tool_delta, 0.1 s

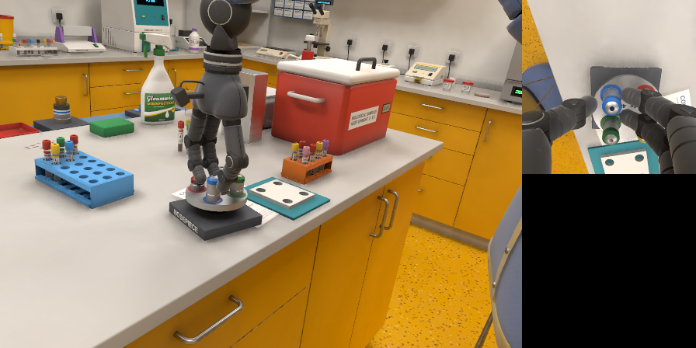R -49 279 694, 1 100 0, -59 0 80, 28, tips 0 -26 177, 15 24 178, -15 25 178. Base. Camera 380, 4 36 93, 99 -10 0

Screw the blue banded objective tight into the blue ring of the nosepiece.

R500500502500500500493t500505500i500494500m500495500 B500500500
